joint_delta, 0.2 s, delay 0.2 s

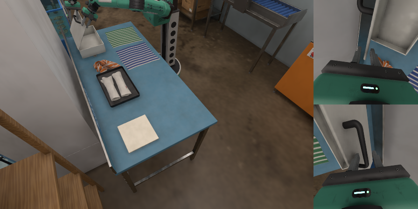R joints 108 14 -98 57 -84 85 -47, 788 -88 262, 28 -1 -96, 96 0 28, 40. L joints 120 25 -113 92 77 -63 -17, 740 96 268, 67 0 -74, -74 0 -67, 27. Torso joints 537. Base. Camera 854 1535 967, -28 -53 -80, -88 48 -1

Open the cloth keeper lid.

R522497511491510526494500 B500500500
